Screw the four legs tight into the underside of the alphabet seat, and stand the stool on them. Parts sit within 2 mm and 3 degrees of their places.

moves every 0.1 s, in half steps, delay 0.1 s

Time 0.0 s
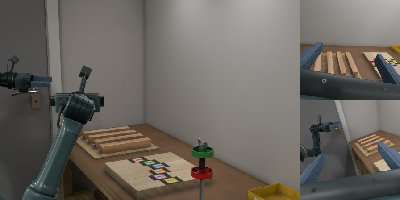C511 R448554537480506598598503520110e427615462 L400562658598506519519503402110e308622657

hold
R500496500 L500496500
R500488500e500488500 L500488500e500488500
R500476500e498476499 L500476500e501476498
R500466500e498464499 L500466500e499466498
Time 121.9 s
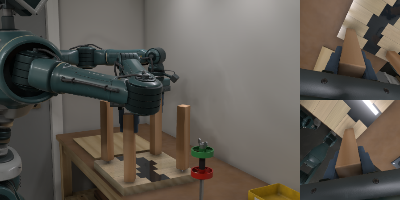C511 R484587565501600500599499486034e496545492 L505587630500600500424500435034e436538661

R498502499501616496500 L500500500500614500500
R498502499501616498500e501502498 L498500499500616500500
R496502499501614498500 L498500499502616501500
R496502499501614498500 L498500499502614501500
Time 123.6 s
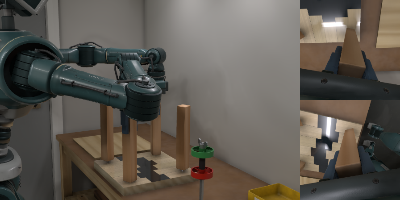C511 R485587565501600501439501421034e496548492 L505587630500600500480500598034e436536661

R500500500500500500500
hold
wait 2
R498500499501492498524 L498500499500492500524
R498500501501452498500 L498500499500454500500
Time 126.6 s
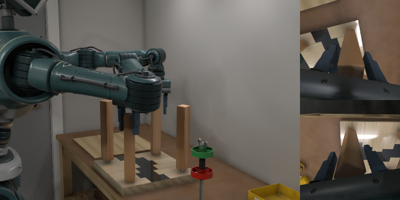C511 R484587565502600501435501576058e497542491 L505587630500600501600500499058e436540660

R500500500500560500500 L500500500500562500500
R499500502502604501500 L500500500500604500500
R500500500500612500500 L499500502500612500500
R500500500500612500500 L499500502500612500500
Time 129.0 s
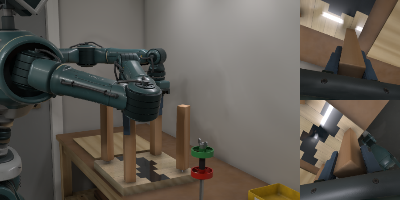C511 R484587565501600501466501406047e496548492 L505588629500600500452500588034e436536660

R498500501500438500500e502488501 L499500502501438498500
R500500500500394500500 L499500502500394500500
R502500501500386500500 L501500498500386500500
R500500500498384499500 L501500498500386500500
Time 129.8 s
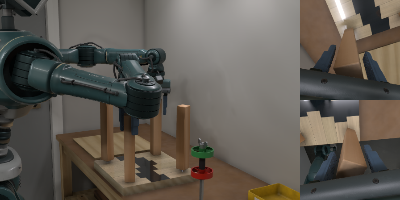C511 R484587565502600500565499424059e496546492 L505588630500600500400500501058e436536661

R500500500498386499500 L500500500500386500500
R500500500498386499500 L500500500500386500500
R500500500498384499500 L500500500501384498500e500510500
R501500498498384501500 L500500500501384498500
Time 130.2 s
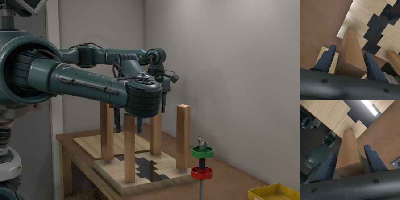C511 R484587565502600501600498497059e496546492 L505588630500600500432500427058e436537661

R500500500498386501500 L500500500500386500500
R500500500498386499500 L500500500500386500500
R500500500500400500472e501490498 L500500500500400500472
R500500500500478500500 L500500500500478500500
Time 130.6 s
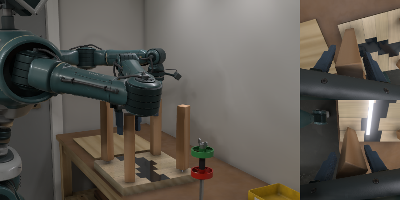C511 R484587565502600501569498572059e496545492 L505588630500600501508501400058e436538660

R500500500500562500500 L500500500500562500500
R500500500502606501500 L500500500500606500500
R500500500502614499500 L500500500500614500500
R500500500502616499500 L500500500500614500500
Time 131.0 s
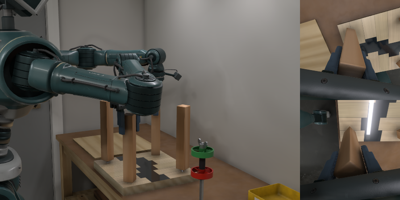C511 R484587565501600500583499555047e496544492 L505588630501600500486500401034e436538661

R500500500502616499500 L500500500500616500500
R498500499503614497500 L500500500500616500494
R498500499503614497500e499500496 L500500500502614501500
R499500498502614499500 L500500500502614501500
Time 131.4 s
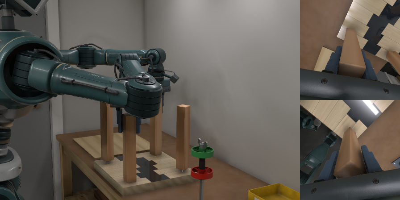C511 R484587565501600500597499475047e496546492 L505588630500600500417500444034e436537661

R499500498501614498500 L500500500500616500500
R498502499501614498500 L500500500500616500500
R498502499501614498500 L498500499502614501500
R496502499501614498500 L498500499502614501500
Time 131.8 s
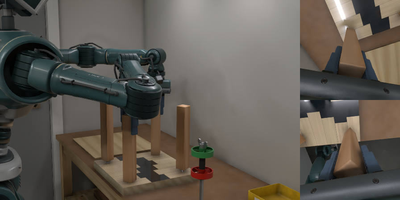C511 R484587565501600501547500412047e496547492 L505588630500600500403500523034e436536661

R496502499500616500500 L498500499500614500500
R496502499502616501500e498504499 L498500499502616501500
R496502501502606499500 L498500499502608501500
R496502501502568499500 L498500499500568500500
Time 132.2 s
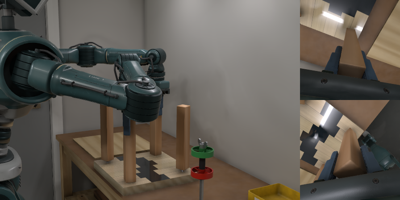C511 R484587565501600500466501406047e496548492 L505588629500600500452500588034e436536661

L498500499500526500500
hold
hold
R500500500500500500500
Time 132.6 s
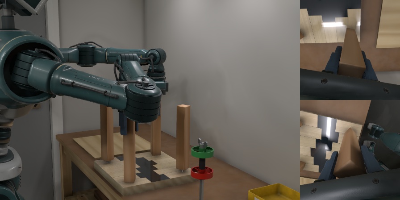C511 R484587565501600500439501421047e496548492 L505588630500600500480500598034e436535661

hold
hold
hold
R498500501501462498512 L498500501500454500524
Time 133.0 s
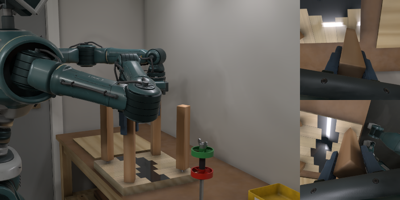C511 R484587565501600500439501421047e496548492 L505588630500600500480500598034e436535661

R496500501501426498500 L498500501500408500500
R498500501500410500500 L498500499500388500500
R500500500498410499500 L498500499500386500500
R500500500498412499500 L498500499500384500500
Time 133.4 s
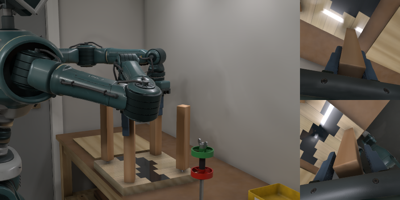C511 R484587565501600501485501401059e496548492 L505588629500600500428500569038e436536661

R500500500498412499500 L499500502500386500500
R500500500499410502500 L500500500500388500500
R500500500499410502500 L502500501500388500500
R500500500500410500500 L500500500500388500500
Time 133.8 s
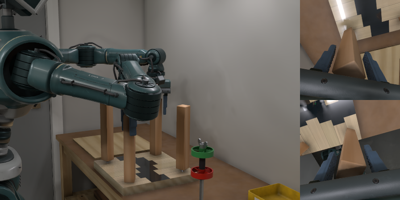C511 R484587565501600501548500412059e496547492 L505588630500600500400500494058e436536661

R500500500498410499500 L500500500500388500500
R500500500498412499500 L500500500501386498500
R502500501500412500500e501490498 L500500500501386498500
R500500500500410500500 L500500500500388500500
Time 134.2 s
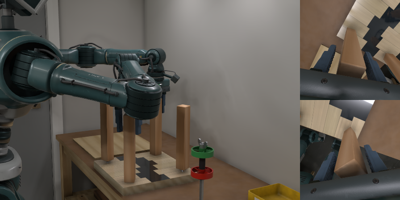C511 R484587565502600500591499459059e496547492 L505588630501600501437501423058e436537661

R500500500498410499500 L500500500500388500500
R500500500498410499500 L500500500500388500500
R500500500500412500500 L500500500500388500500
R500500500500412500500 L500500500500388500500
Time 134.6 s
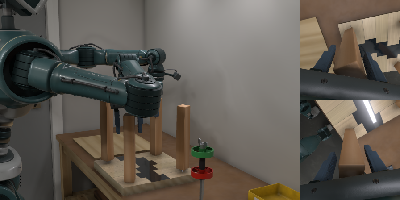C511 R484587565502600500597498523059e496545492 L505588630500600501513500401058e436537661

R500500500498410499500 L500500500500388500500
R500500500498410499500 L500500500500388500500
R500500500498410501500 L500500500500386500500
R500500500498412501500 L500500500500386500500
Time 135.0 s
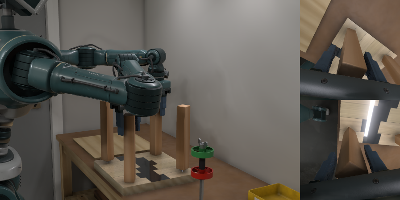C511 R484587565502600501570498572059e496545492 L505588630500600501575500433058e436538660

R500500500500412500500 L500502500500388500500
R500500500500410500500e501488498 L500502500501388498500
R500500500498422499472 L500500500501402498472
R500500500498482499500 L500498500500478500500
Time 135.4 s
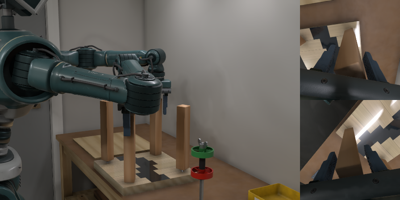C511 R484588565502600501512499599059e496544491 L505588630501600501600499509058e436539660

R500500500500548500500 L500500500499562502500
R500500500502584501500 L500500500499604502500
R500500500502590501500 L498500499500612500500
R500500500502590501500 L498500499500612500500
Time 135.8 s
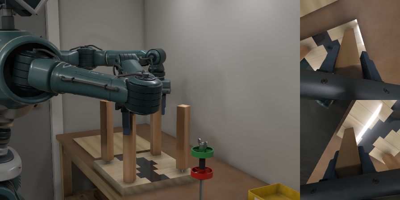C511 R484587565502600500537499593034e496544492 L505588630500600501597500478045e436539660

R500500500502590501500 L498500499500614500500
R500500500502590499494 L498500499500614500500
R500500500502590499500 L498500499500612500500
R500500500502590499500 L499500502500612500500
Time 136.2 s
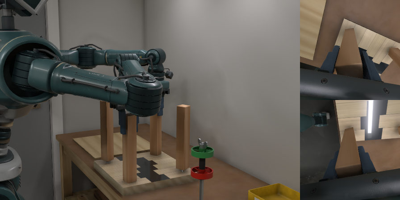C511 R484588565502600500586499551034e496545492 L505588629500600500550500413036e436538661

R498500499502588499500 L501500502500612500500
R498500499503588497500 L500500500500612500500
R498500499503590497500e499496496 L500500500500612500494
R498500499503590497500 L500500500500612500500
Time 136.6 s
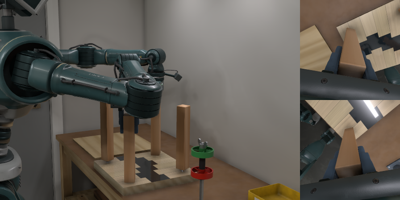C511 R484588565501600499599499489034e496546492 L505588630500600500472500404034e436537661

R498500499503590497500 L500500500500612500500
R498502499503588497500 L500500500500614500500
R498502499501588496500 L500500500500614500500
R498502499501590496500 L500500500500612500500
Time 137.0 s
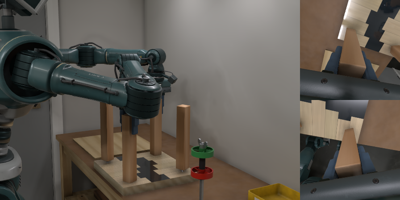C511 R484588565501600501572500431034e496546492 L505588630500600500410500456034e436536661

R496502499501590498500 L500500500502612501500
R496502499501590498500 L498500499502612501500
R496502499501588498500 L498500499500614500500
R496502499501588498500 L498500499502614501500
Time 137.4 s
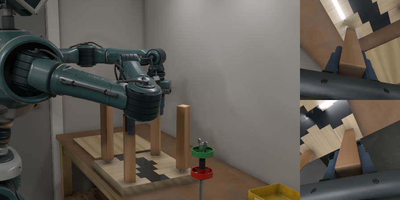C511 R484588565501600501515501401034e496548492 L505588630500600500406500534034e436536661

R496502501501588498500 L498500499502612501500
R496502501501590498500 L498500499500612500500
R496502501501584498500e501502498 L498500499502606501500
R496502501501552498500 L498500499502568501500
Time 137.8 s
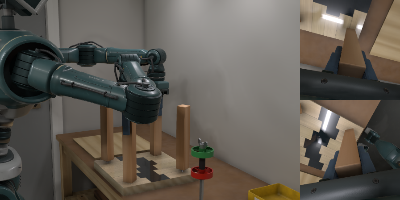C511 R484588565501600501452501412034e496549492 L505588630500600500461500592034e436535661

R496502501501520498500
hold
L498500501500500500500
hold
hold
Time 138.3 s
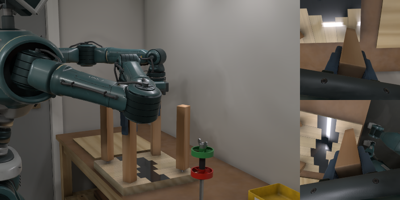C511 R484588565501600501438501421034e496549492 L506588630500600500480500598034e436535661

R500500500500500500500
hold
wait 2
R498500501500498500524 L498500501502500501524
hold
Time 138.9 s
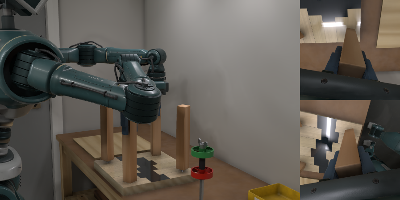C511 R484588565501600501438501421034e495549492 L505588630500600500480500598034e436535661

hold
R498500499500500500500 L498498499500498500500
hold
L500500500
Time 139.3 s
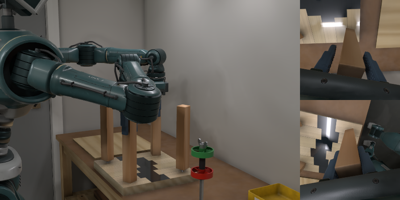C511 R484588565501600501438501421034e496549492 L505588630500600501480499598058e436535661

hold
hold
R500500500500496500500 L500500500500498500500
R499500502501462498500 L500500500500464500500
